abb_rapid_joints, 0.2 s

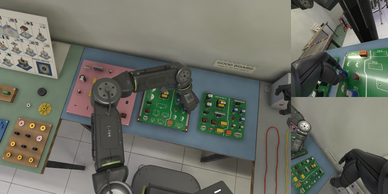R joints 153 59 -122 121 103 -69 44, 439 -201 356, 0 0 -100, 97 26 0, 29, tips 13 10 104, 12 68 105, 6 37 63, -8 34 56, -18 32 50. L joints 88 27 -105 85 129 -69 -89, 454 39 54, 0 -1 -100, 70 71 -1, 4, tips 13 -28 104, 13 -52 105, 6 -38 53, -8 -35 47, -18 -35 43. Torso joints 668. Base. Camera 152 145 1009, 31 7 -95, 22 -98 0
T_ROB_R: MoveAbsJ [153.3,59.0,-121.6,121.2,102.8,-69.0,43.9], vmax, fine, tool0;
T_ROB_R: g_MoveTo 29.5;
T_ROB_R: Set_thumb [12.5,10.2,104.3];
T_ROB_R: Set_index [12.1,68.0,105.1];
T_ROB_R: Set_middle [5.5,36.6,62.6];
T_ROB_R: Set_ring [-8.1,33.6,55.6];
T_ROB_R: Set_little [-17.8,32.5,50.1];
T_ROB_L: MoveAbsJ [88.3,26.9,-105.3,84.7,129.1,-68.8,-89.5], vmax, fine, tool0;
T_ROB_L: g_MoveTo 3.8;
T_ROB_L: Set_thumb [12.9,-28.4,104.0];
T_ROB_L: Set_index [13.4,-51.7,104.7];
T_ROB_L: Set_middle [5.8,-37.9,52.9];
T_ROB_L: Set_ring [-8.5,-35.4,47.1];
T_ROB_L: Set_little [-18.1,-34.8,42.7];
Set_torso [668.0];
Set_base [0.0,0.0,0.0];

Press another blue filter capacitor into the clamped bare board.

T_ROB_R: Set_thumb [12.5,10.3,104.3];
T_ROB_R: Set_index [12.1,68.4,105.1];
T_ROB_R: Set_middle [5.5,36.6,62.3];
T_ROB_R: Set_ring [-8.2,34.0,55.1];
T_ROB_R: Set_little [-17.6,32.5,50.3];
T_ROB_L: MoveAbsJ [87.5,26.9,-105.1,84.1,129.2,-68.7,-90.4], vmax, fine, tool0;
T_ROB_L: g_MoveTo 0.0;
T_ROB_L: Set_thumb [13.8,-39.3,100.6];
T_ROB_L: Set_index [14.7,-41.0,101.2];
T_ROB_L: Set_middle [5.8,-38.0,52.9];
T_ROB_L: Set_ring [-8.6,-35.6,46.8];
T_ROB_L: Set_little [-17.6,-34.0,43.3];
